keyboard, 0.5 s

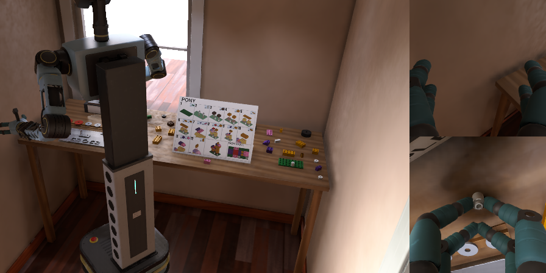R -512 1080 2002, -6 100 -8, 81 0 -58, 8, tips 18 -11 129, 19 13 130, -19 5 127, -19 -5 127. L -890 910 1603, -72 23 66, 68 1 73, 112, tips 19 66 131, 19 -66 131, -19 -66 131, -19 66 131. Base. Camera 1904, 2 50 86, 100 -5 0

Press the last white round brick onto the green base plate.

R> r38 s1 e22 x8
